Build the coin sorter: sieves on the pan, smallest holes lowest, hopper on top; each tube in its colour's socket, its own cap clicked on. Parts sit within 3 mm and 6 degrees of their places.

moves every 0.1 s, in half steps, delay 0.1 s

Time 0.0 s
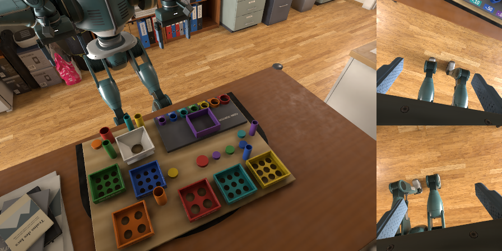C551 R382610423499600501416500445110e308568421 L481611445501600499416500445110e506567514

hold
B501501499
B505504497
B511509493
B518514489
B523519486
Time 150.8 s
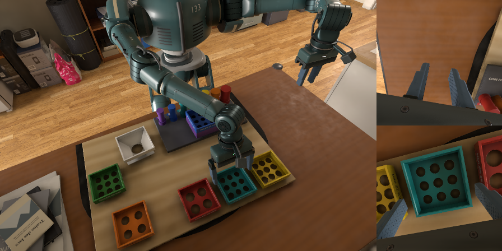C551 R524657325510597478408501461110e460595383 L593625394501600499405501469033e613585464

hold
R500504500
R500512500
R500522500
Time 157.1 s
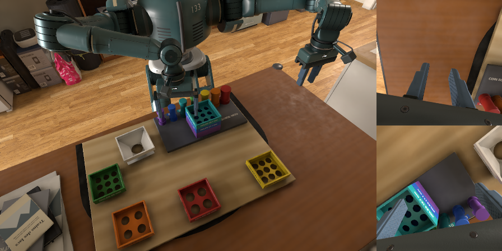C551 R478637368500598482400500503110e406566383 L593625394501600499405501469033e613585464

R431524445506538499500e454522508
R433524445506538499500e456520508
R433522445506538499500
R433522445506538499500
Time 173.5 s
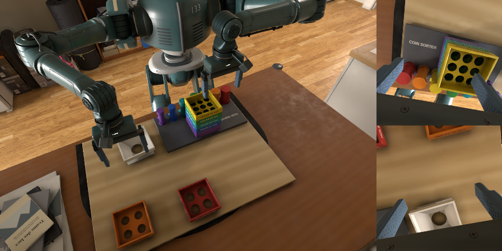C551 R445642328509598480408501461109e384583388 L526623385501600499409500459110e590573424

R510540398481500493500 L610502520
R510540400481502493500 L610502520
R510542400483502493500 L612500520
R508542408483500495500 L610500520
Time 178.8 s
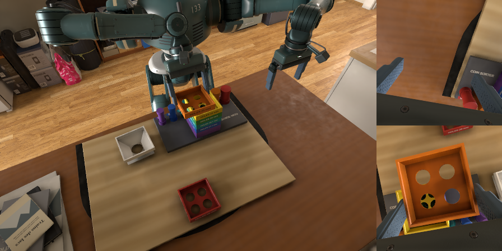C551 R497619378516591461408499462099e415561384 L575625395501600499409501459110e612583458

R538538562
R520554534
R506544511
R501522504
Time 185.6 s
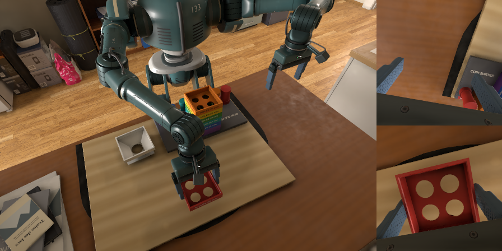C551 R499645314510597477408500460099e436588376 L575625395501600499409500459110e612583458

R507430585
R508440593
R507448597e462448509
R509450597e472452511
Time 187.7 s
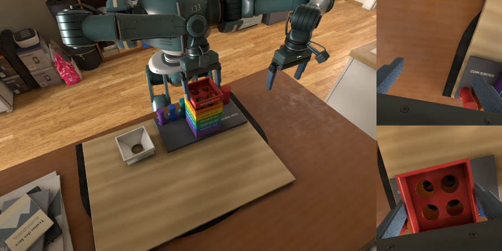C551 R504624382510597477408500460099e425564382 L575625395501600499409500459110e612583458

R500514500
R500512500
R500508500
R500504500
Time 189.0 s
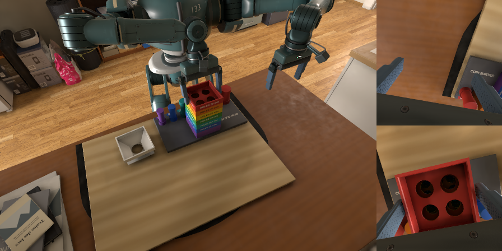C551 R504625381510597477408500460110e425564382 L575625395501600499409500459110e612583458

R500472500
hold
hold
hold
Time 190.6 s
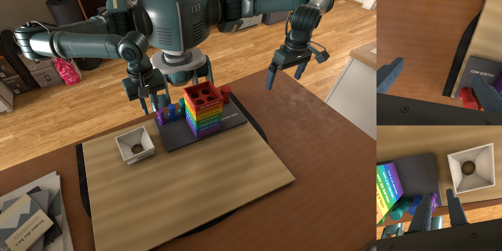C551 R458628365501600498411500454015e386576388 L575625395501600499409500459110e612583458

R466600488506498503500e481538503
R485600493
R496586499
R498566500
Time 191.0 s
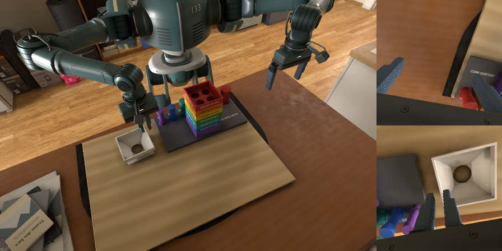C551 R454648364500600501412501453014e384584388 L575625395501600499409500459110e612583458

R500534500
R502512500
hold
hold
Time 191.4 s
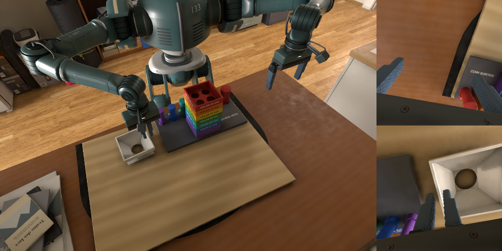C551 R454653364500600501411500454014e384586388 L575625395501600499409500459110e612583458

R500500500
hold
R500504500
R500512500
R500518500
R500518500
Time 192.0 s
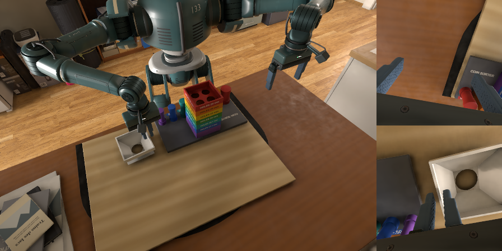C551 R454655364500600501411500454014e384587388 L575625395501600499409500459110e612583458

R500516500
R500514500
R500510500
R500506500
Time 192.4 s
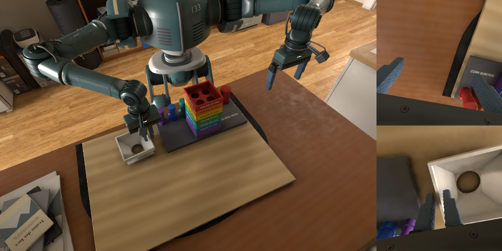C551 R454658364500600501411500454014e384588387 L575625395501600499409500459110e612583458

hold
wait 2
R500500500500500500486
hold
hold
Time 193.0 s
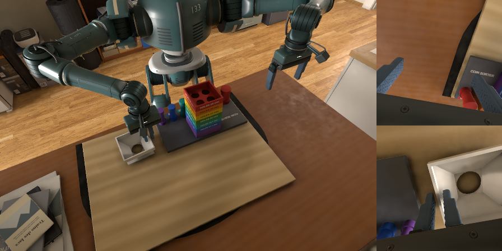C551 R454658364500600501411500454008e384589387 L575625395501600499409500459110e612583458

hold
R500486500
R500460500
R500430500
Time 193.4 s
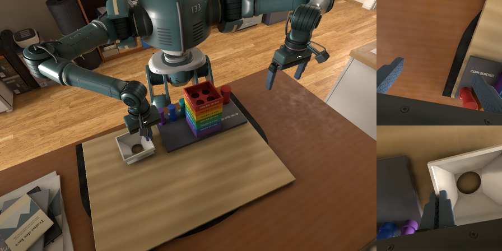C551 R454656364500600501411501454003e384588388 L575625395501600499409500459110e612583458

R500404500500500502500e499454508
R504392501
R509392504
R525398509500502500500
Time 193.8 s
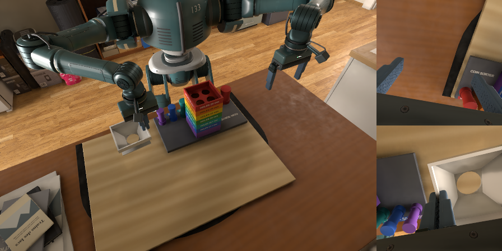C551 R454640364500600501411500454003e384581389 L575625395501600499409500459110e612583458

R542402516
R563416523500502500500
R580436531500502500500e568452482
R593456535500504500500e578454482
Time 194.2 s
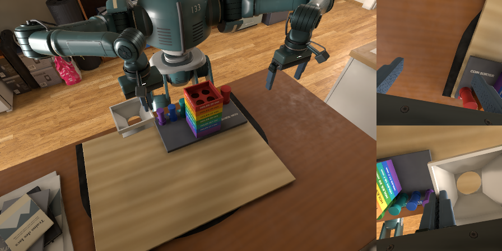C551 R464618368500600501411500455003e394570386 L575625395501600499409500459110e612583458

R599466538500504500500
R599472538500504500500
R601474538
R601476538500504498500
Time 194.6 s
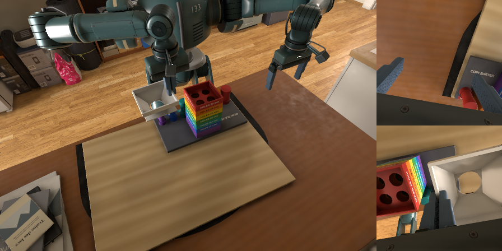C551 R481612374499600501410499457003e408564384 L575625395501600499409501459110e612583458

R601474538500504498500e595472505
R601478538500504500500
R601486538498504500500
R587504534
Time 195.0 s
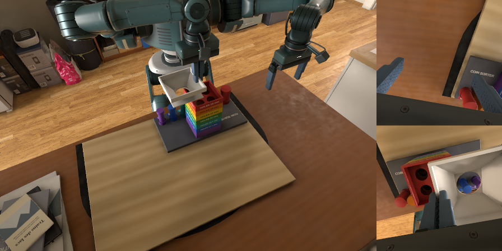C551 R505606383499600501409499460003e434558385 L575625395501600499409501459110e612583458

R561524523
R532528512
R511516504
hold
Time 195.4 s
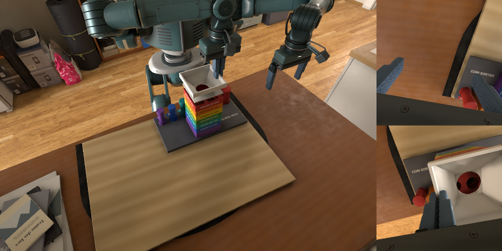C551 R516610388499600500408500460003e442560385 L575625395501600499409500459110e612583458

hold
hold
R498504500
R498508500
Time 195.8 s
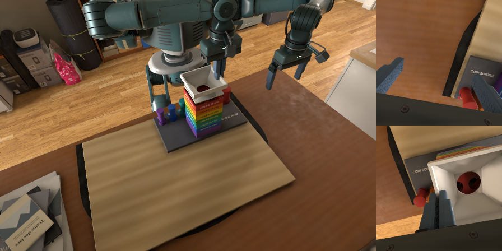C551 R516611388500600500408500460003e442560385 L575625395501600499409500459110e612583458

R498512500500500502500
R498514500
R500512500500500500500
R500508500
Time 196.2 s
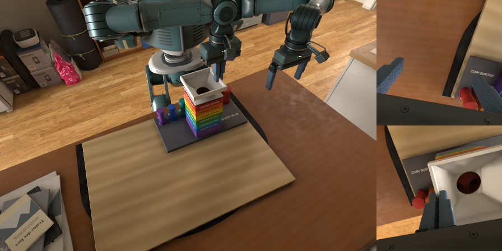C551 R516613388499600500408499460003e442561385 L575625395501600499409500459110e612583458

hold
hold
hold
R500500500500500500531
hold
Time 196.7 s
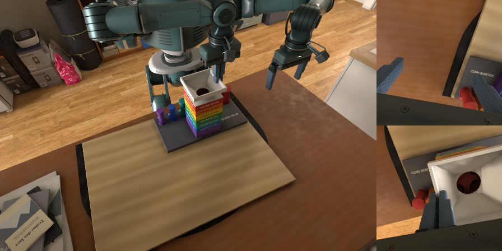C551 R516614388499600500408500460004e441561384 L575625395501600499409500459110e612583458

hold
hold
hold
hold
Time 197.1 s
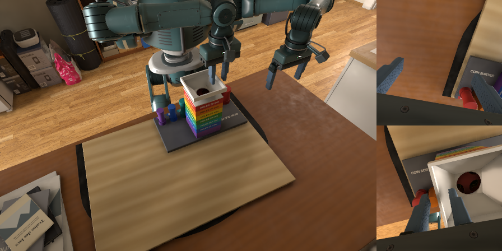C551 R516614388499600500408500460034e441562384 L575625395501600499409500459110e612583458

R500486500
R498464500
R483446495e482472511
R456440486
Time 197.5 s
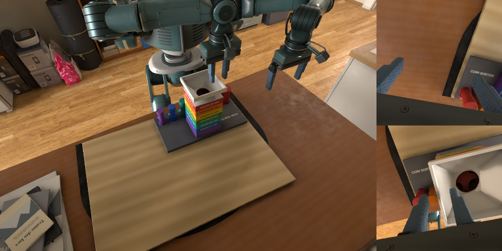C551 R515609388499600501408500460034e440559386 L575625395501600499409500459110e612583458

R429454479
R411486476
R401508472
R399516472e401514497
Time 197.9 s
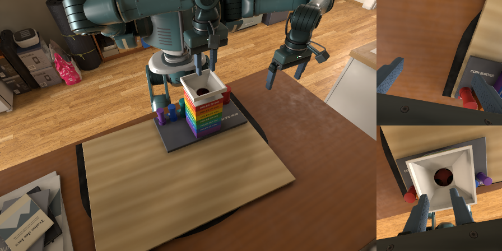C551 R500602383500600500408500460034e424558384 L575625395501600499409500459110e612583458

R399518472
R399518472
R399518472
R399516472
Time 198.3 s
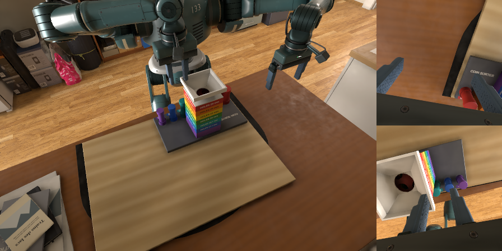C551 R479606377500600500408500460034e403563386 L575625395501600499409500459110e612583458

R401516474e414524525
R401516474e417526530
R401516472e423528533
R401518472e427532536
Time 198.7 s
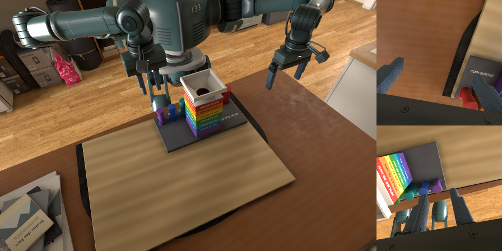C551 R459610372500600500408500460034e386569392 L575625395501600499409500459110e612583458

R411518476e439528534
R430520481
R457516488
R481508493
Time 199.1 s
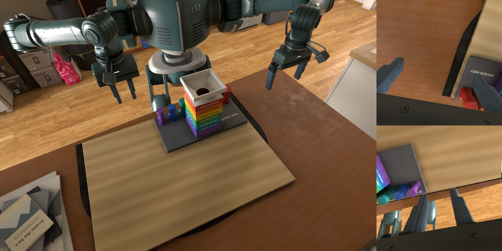C551 R442613368500600501408500460034e375574398 L574625395501600499409500459110e612583458

hold
hold
hold
hold
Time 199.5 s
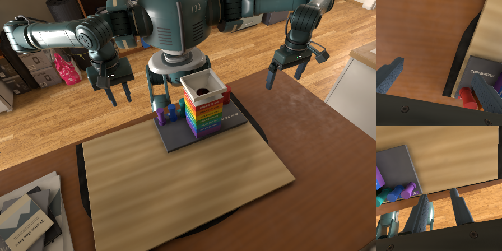C551 R441614367500600501408500460034e375574398 L575625395501600499409500459110e612583458

hold
hold
hold
hold
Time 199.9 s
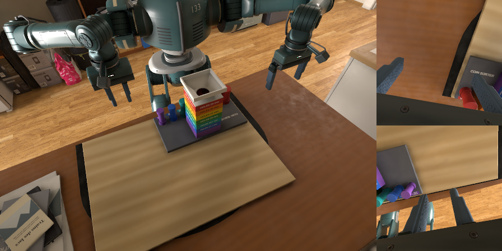C551 R441614367500600501408500460034e375574398 L575625395501600499409500459110e612583458

hold
hold
hold
hold
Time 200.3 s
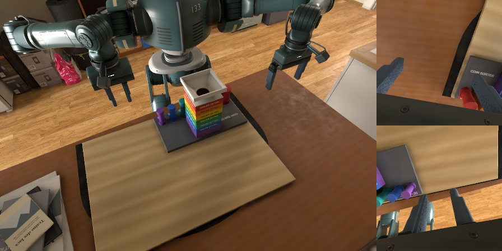C551 R441614367500600501408500460034e375574398 L575625395501600499409500459110e612583458

done
